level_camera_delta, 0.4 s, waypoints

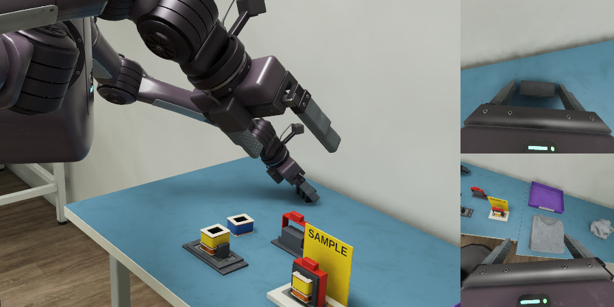R 78 266 740, 62 73 29, 69 -33 -65, 110. L 213 685 1561, 62 75 22, 33 0 -95, 89. Base. Camera 709, 1 35 93, 100 -3 0

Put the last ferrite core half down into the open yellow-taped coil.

R500500500 L500500500500500500471
